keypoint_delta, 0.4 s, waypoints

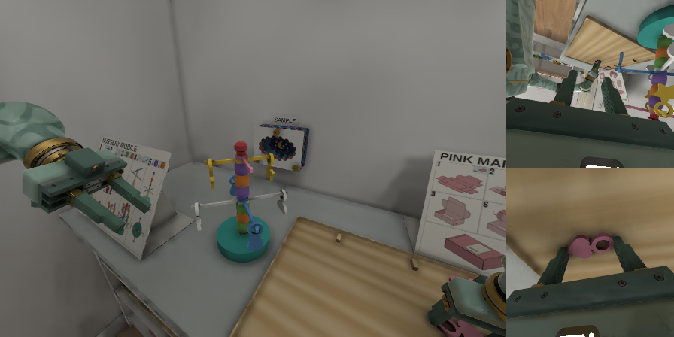R 389 399 185, 12 97 23, -90 0 44, 72. L -199 180 236, 78 59 -21, 25 1 97, 40. Base. Head 31 23. Camera 418, 0 39 92, 100 0 0

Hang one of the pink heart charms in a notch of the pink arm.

R495470502486503506505499499 L524493505493504494504498512 B500500500
